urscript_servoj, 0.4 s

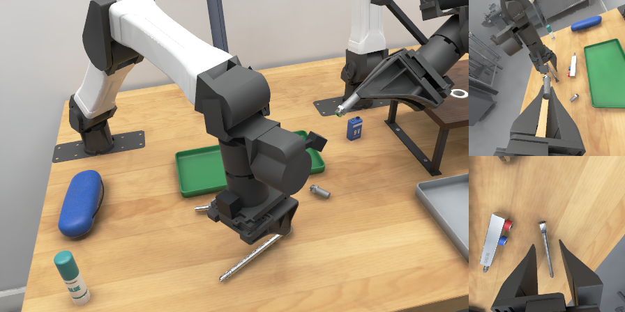R joints 34 43 62 70 88 91, 426 2 45, 4 6 -100, 84 54 7, 42. L joints -7 -11 125 39 30 81, 346 163 209, 33 -83 -45, -81 -1 -58, 12. Camera 910 -123 565, -79 11 -61, 19 98 -7
servoj([0.5867, 0.7581, 1.0900, 1.2226, 1.5421, 1.5893]) # right
rq_move(113) # right
servoj([-0.1141, -0.1928, 2.1746, 0.6743, 0.5297, 1.4072]) # left
rq_move(215) # left

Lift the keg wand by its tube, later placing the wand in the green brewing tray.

servoj([0.5867, 0.8158, 1.0750, 1.2449, 1.5448, 1.6295]) # right
rq_move(181) # right
rq_move(232) # left
